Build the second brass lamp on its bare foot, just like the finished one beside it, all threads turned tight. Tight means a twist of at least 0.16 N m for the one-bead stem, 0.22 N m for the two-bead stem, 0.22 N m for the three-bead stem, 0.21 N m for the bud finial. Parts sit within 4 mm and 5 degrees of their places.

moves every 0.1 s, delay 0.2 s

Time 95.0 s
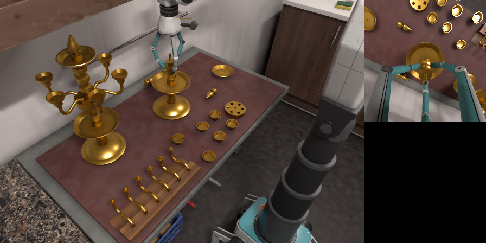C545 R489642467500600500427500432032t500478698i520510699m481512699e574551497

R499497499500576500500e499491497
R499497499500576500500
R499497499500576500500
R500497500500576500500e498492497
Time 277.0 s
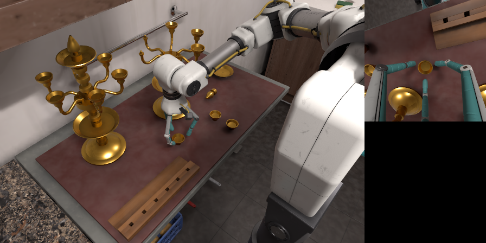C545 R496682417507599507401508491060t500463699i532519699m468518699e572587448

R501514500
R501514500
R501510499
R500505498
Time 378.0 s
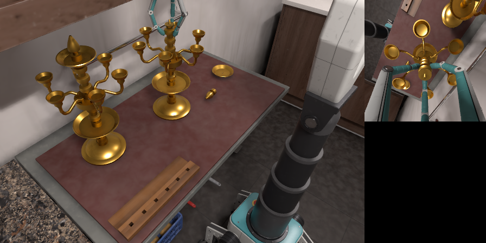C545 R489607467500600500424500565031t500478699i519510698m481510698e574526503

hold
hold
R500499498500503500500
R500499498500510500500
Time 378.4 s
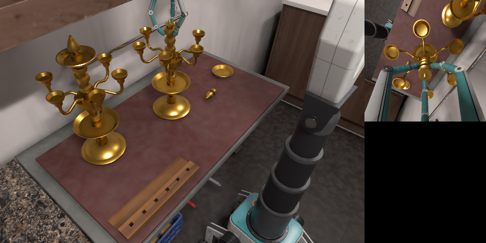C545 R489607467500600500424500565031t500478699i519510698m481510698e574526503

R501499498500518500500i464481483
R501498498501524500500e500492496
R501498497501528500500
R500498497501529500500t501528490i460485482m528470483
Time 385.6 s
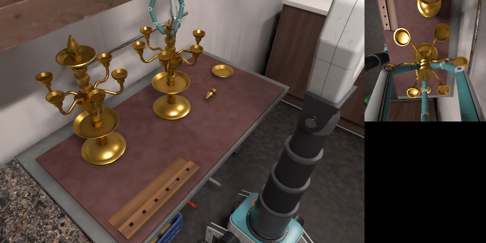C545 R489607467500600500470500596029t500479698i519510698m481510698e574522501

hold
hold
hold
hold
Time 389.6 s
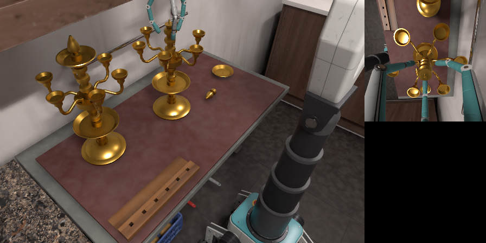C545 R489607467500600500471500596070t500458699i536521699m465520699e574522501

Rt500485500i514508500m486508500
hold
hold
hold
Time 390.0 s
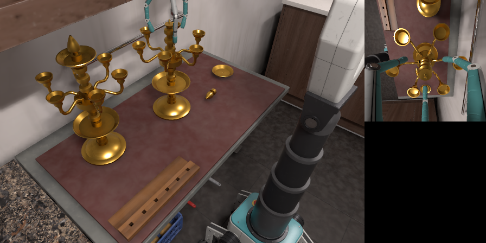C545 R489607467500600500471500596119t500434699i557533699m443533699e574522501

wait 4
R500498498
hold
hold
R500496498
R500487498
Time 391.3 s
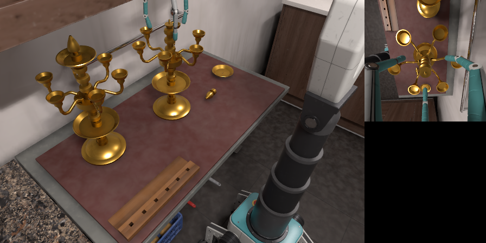C545 R489602467500600500471500596123t500432699i559534699m441534699e574521501

R549483541500507500500e551491531
R556507550500509500500e558501537
R556525553500509500500e558510537
R552538551500508499500e553518535
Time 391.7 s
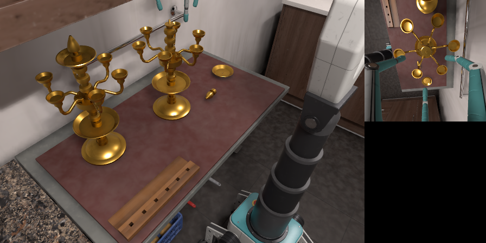C545 R501592477500600500476500597123t500432699i559534699m441534699e585515506

R547547548501508499500
R542554544501508499500
R539559542501507499500
R536562540500507500500
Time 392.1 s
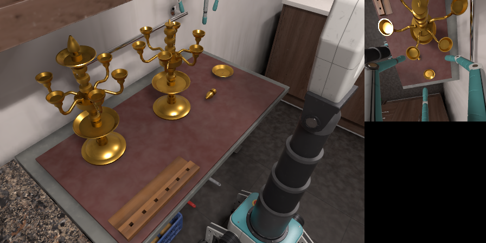C545 R520607496500600500487500599123t500432699i559534699m441534699e607522520

R535564538500507500500e535535519
R533567536500507500500e532535516
R531568535501506500500e527534513
R529570533501506500500e523535511
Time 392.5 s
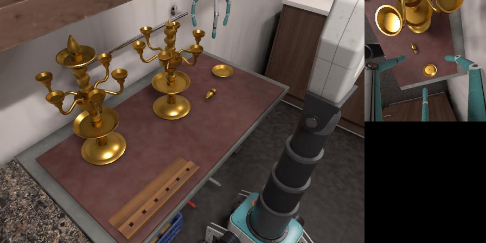C545 R531628510500600500495500600123t500432699i559534699m441534699e618533527

R528572531501506500500e522538510
R527573529501506500500e518538508
R526574527501506500500e514537506
R525574525501506500500e510536504
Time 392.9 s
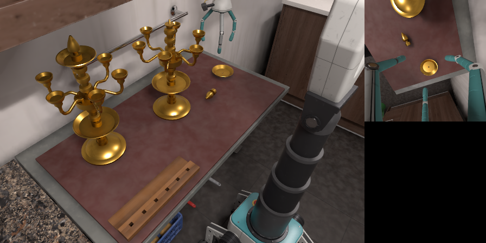C545 R541652521501600500502500600123t500432699i559534699m441534699e625545530

R523571522500506500500
R519560517500505501500
R514547512
R508528507e506521500
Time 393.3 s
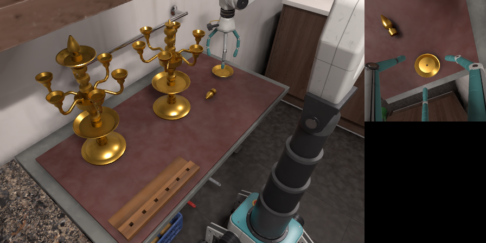C545 R547673528501600500508500600123t500432699i559534699m441534699e627554531

R504513502
R501503499501500500500
hold
hold
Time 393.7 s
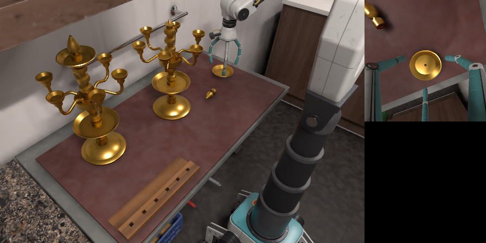C545 R550683531500600500510500600123t500432699i559534699m441534699e628561532

Re505508500
hold
hold
hold
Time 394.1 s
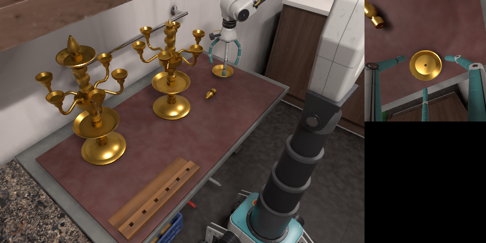C545 R550683531500600500510500600123t500432699i559534699m441534699e629563532

hold
hold
hold
R499505499
R498512499
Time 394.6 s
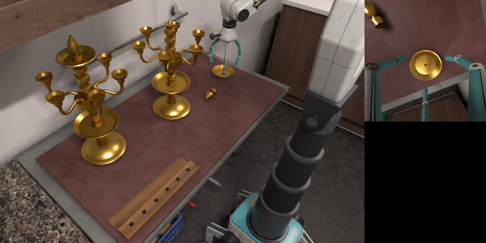C545 R550683531500600500510500600123t500432699i559534699m441534699e629563532

R498518499
R499520499
R500514499
hold
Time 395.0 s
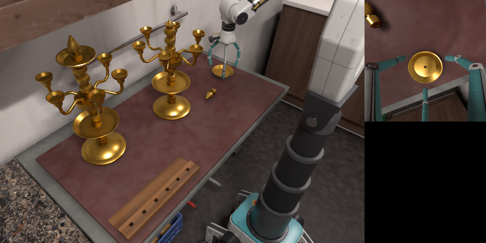C545 R550687531500600500510500600123t500432699i559534699m441534699e628565531

R500501498
hold
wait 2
Rt500504500i497498500m503498500
Rt500510500i492495500m508495500
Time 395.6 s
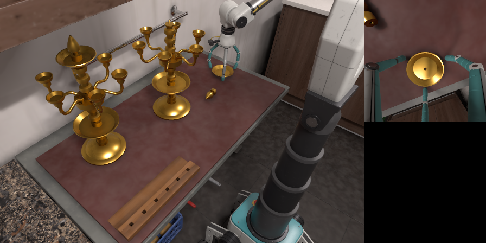C545 R550690531500600500510500600123t500432699i559534699m441534699e627567531

Rt500513500i489494500m511494500
Rt500512500i489494500m511494500
Rt500505500i494497500m505497500
Rt500505500i495497500m505497500
R500497499t500507500i493496500m507496500
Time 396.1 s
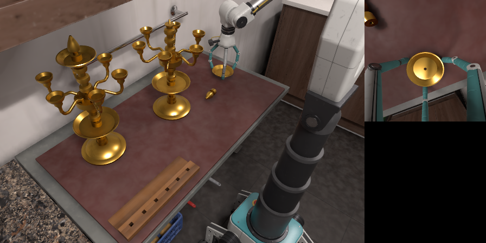C545 R550690531500600500510500600098t500445699i548528699m452528699e627567531

R499486498
R497471497e505485502
R491451492500499500500m506495500e504475502
R487436487500498500500e502468502
R480426481500497500500e499465500
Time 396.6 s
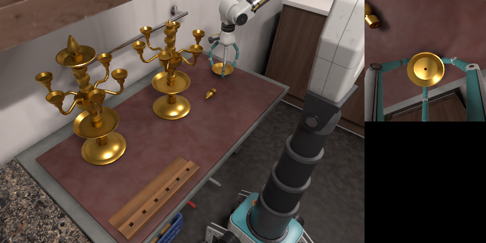C545 R549683530500600500509500600097t500446699i547528699m452528699e628564532

R477423478500496500500e495466499
R475423475500496499500e489464497
R473423473500496499500e486464496
R472424471500496499500e481464494
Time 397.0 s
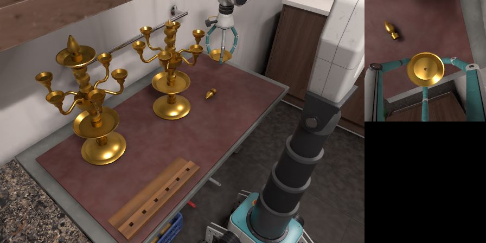C545 R542659524500600500506500600097t500446699i547528699m452528699e627552531

R470426469500495500500e480467493
R469428467500495500500e477467491
R468429465500495500500e474468489
R466431463500495499500e469466486
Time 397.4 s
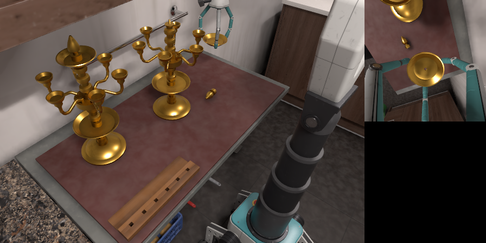C545 R534638517500600501501499600097t500446699i547528699m452528699e622543530

R464433461500495499500e466467483
R462435458500495499500e463468480
R461437456500495500500e462470478
R459441453500494500500t500505500i495495500m507496500e460472475
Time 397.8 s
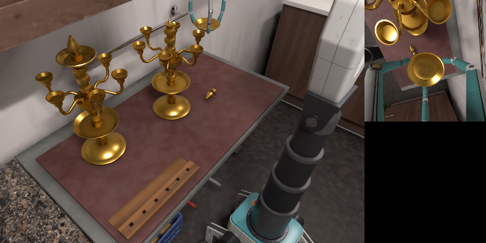C545 R522616505500600501495499600097t500446699i547528699m452528699e612532525

R458445451500494500500e458475472
R456451447500494500500e453478467
R454458444500494500500e451482464
R453469441500493500500e449488461
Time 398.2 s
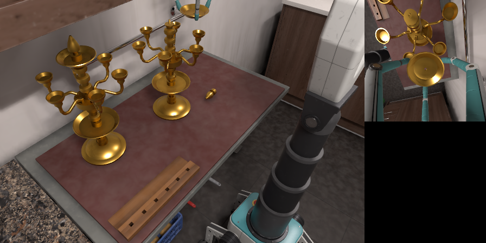C545 R509598490501600501489499599097t500446699i548527699m453528699e598522517

R454482443500493500500e451494462
R464498454
R477511470
R490513485
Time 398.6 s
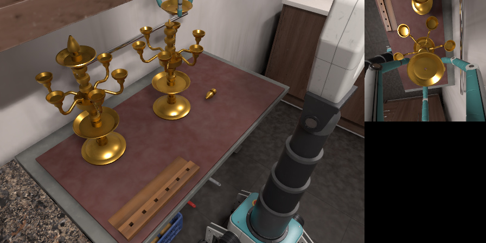C545 R492589470501600501481499598097t500446699i548527699m453528699e577517501

hold
hold
R501499498500500501500
Ri493497500
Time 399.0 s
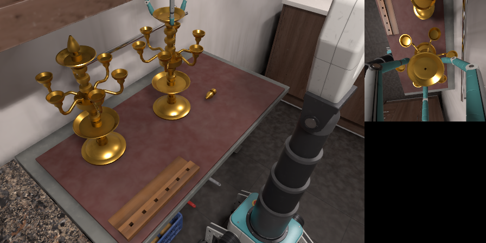C545 R489592467501600501480499598097t500446699i548527699m453528699e575518500

hold
hold
hold
R500498497
hold
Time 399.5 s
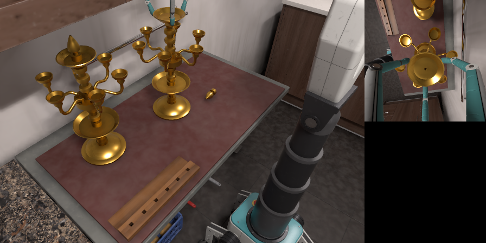C545 R489592467500600501480499598097t500446699i548528699m453528700e575518500

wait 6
R500499498
R500500498
R501501498
R501502498
R501503498
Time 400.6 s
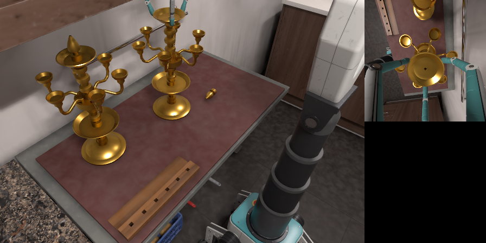C545 R489593467500600501480499598097t500446699i548528699m453528700e574519500

R500504498
R500504498i494495500m506495500
R500505498
R500505498
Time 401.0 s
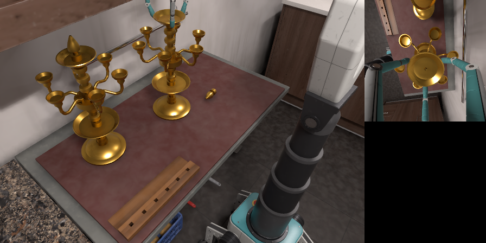C545 R489595467500600501481499598097t500446699i548528699m452528700e574519500

R500505498
hold
hold
hold
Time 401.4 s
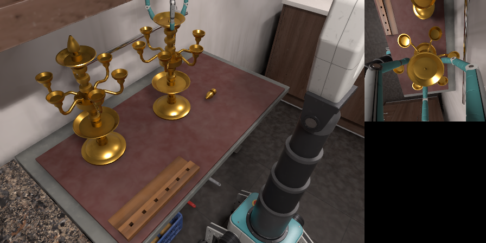C545 R489597467500600501480499598097t500446699i548527699m452528700e574520501

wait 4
R501499498t500503500i497498500m503498500
Rt500499500i500500501m500500501
Ri501500500m499500500
R500499498t500498500i501501500m499501500
Rt500498500i502501499m498501499
Rt500497500i502501500m497501500
Rt500492500i507504500m493504500
Rt500492500
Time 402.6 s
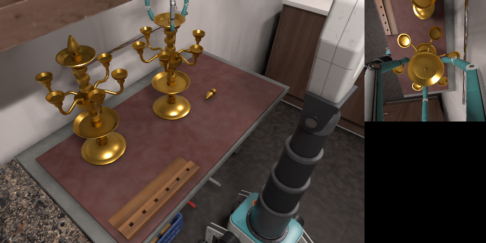C545 R489597467500600501480499598103t500442699i550529699m450529700e574521501

hold
hold
R500493498
R500482498
R500477498
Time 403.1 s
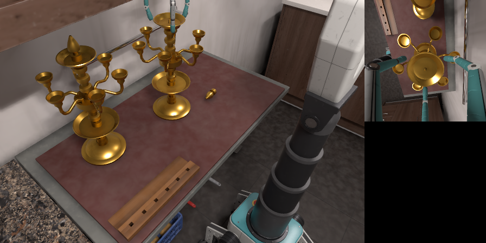C545 R489597467500600501480499598117t500435699i556532700m444532700e574521501

R501482497
R501491498
hold
hold
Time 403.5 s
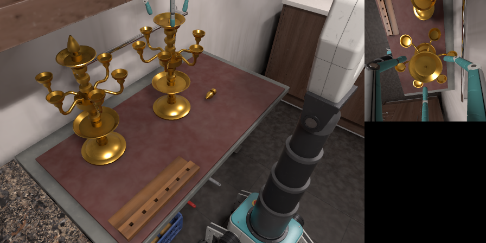C545 R489591466500600501480499598117t500435699i556532700m444532700e575518500

hold
R510492502500503500500t500503500i498499500m502499500
R522487507499508501500t500509500i493496500m507496500e523490513
R542490517498515501500t500512500i490494500m510494500e543488526
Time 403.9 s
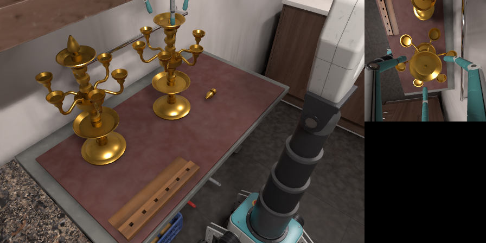C545 R489591467500600501480499598117t500435699i556532700m444532700e575518500

R558502524497521502500t500512500i490494500m510494500e558492536
R567519529496523502500t500512500i490494500m510494500e566502542
R567534530496523501500t500512500i490494500m510494500e567511541
R562547528496521501500t500512500i490494500m510494500e562520537
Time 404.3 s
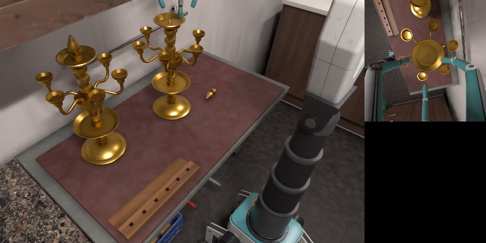C545 R502589472498600499497501600092t500449699i546526700m454526700e592515510

R556557524497520500500t500511500i489494500m510494500e555526532
R549565520497519500500t500503499i496498499m504498499e548531528
R543570516497518500500t500505499i493496499m507496499e541535524
R535575513497517500500t500502500i498499500m503498500e533539521
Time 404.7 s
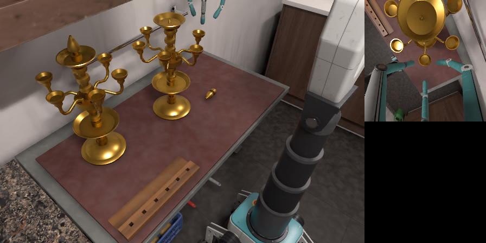C545 R523605482496600495522506597062t500464699i533519700m467519700e611522522

R528578509497516500500t500504500i495497499m505497499e523540517
R520581506497515500500t500500501i500500501m500500501
R512583502497514500500
R504584498497514500500m499501501
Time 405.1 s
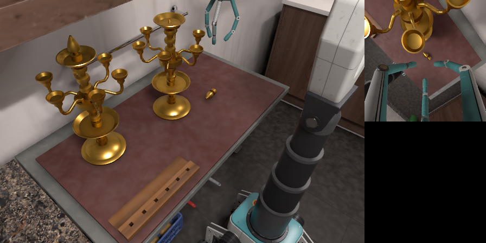C545 R534630487495600492540509591053t500467699i528516699m472516699e619534528

R497584494498513501500e487549505
R490581490498512501500
R486576488499509501500
R485564487499507501500e484555497
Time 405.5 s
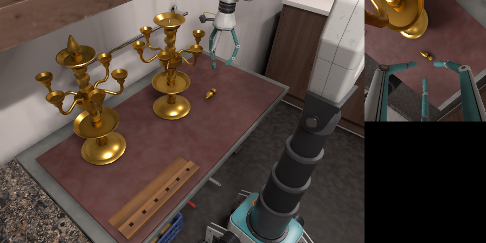C545 R535658487494599490554512583056t500466700i530517700m470517700e615551530

R487549489e488546496
R491530493e495532497
hold
hold
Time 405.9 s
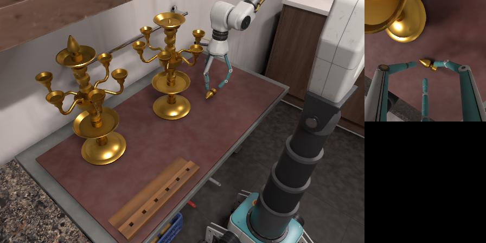C545 R531678483493599489560513579056t500466700i530517700m470517700e609566528

hold
hold
hold
hold
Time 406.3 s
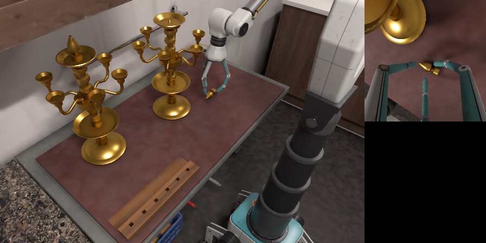C545 R530680483492599489560514579056t500466700i530517700m470517700e608567528

R499506497500498500500
R498513496500497500500e499515498
R498520495500497500500e501525497
R498520496500498500500e502525497
R499515497
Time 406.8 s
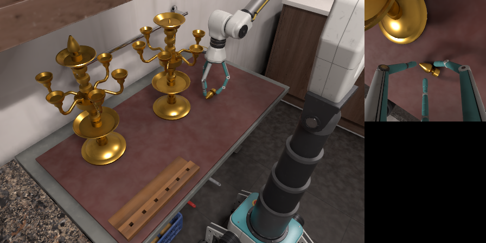C545 R529684482492599489558514580056t500466700i530517700m470517700e608571527

hold
hold
hold
hold
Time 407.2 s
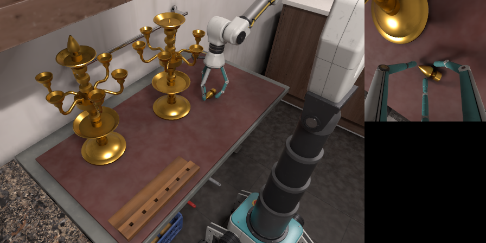C545 R529688482492599488557514581056t500466700i530517700m470517700e608575527

Ri497499501m503498501
hold
Ri497498501
Ri497498501m503498501
Ri497498501m503498501
Ri496498501m504498501
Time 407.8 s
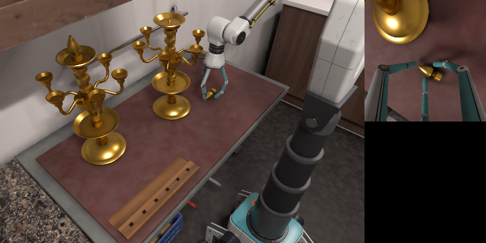C545 R529688482492599488557514581052t500466700i527516701m473515701e608575527

Ri495497500m505497500
Ri495497500m505497500
Ri494497499m505497499
Ri494497499m506497499
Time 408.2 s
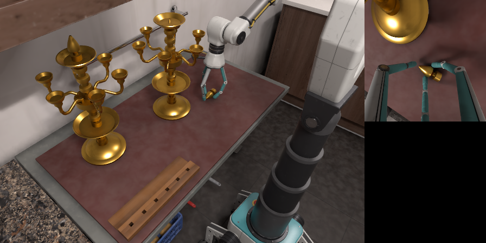C545 R529688482492599488557514581045t500466700i523513702m477513702e608575527

Ri494497499m507497499
hold
Ri494498499
Rm505499499
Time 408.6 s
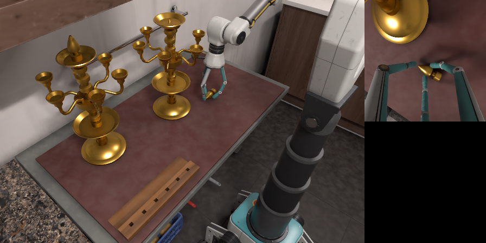C545 R529688482492599489557514581040t500466700i520510702m480510702e608575527

R501494500
R504485504i494499499
R506479507
R507479508499500501500
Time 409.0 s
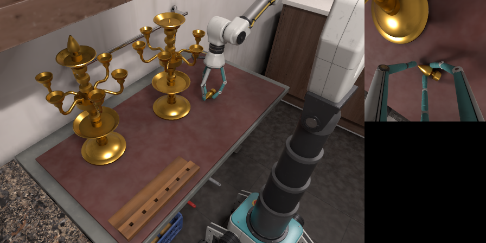C545 R529687482492599489557514581040t500466700i520510702m480510702e609574527

R506484507498500502500
R504490505496500502500
R502495503496500502500
R501497501495500503500
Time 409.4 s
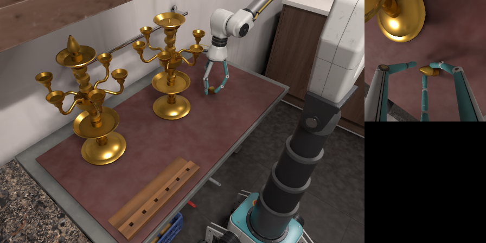C545 R531682485491599487557516581040t500466700i520510702m480510702e613571529

R501498501496500503500
R502498501495500503500
R502498501495500503500
R502499501495500503500
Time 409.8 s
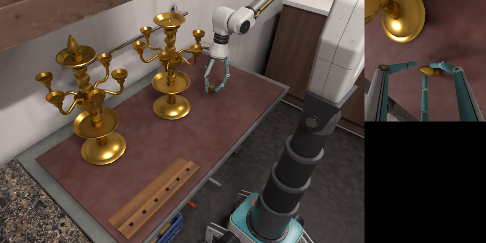C545 R531681485487597481557523579040t500466700i520510702m480510702e618572530

R502500502495500504500
R504503503495500504500
R506504507495500504500
R509504511496500503500
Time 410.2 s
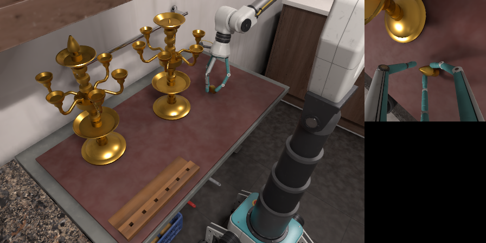C545 R532681486484595475555530578040t500466700i520510702m480510702e623573530

R511502514e517497502
R513502517
R511501515
R507501509
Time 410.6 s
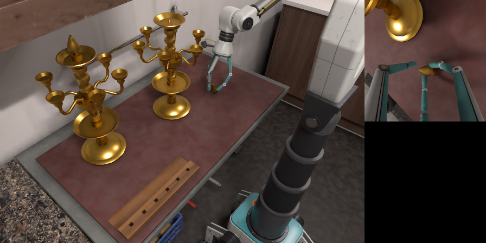C545 R535682490481594472554534577039t500466700i519509702m480509702e628572531

hold
hold
hold
hold
